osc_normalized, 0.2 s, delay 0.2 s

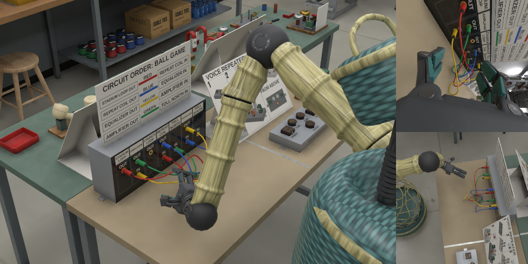R 722 -24 118, 90 -32 -29, 7 -56 83, 80. Camera -275 743 1139, 63 -55 -55, -66 -75 0

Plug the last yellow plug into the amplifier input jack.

[-0.032, -0.045, 0.107, 0.194, 0.021, -0.037, -0.42]
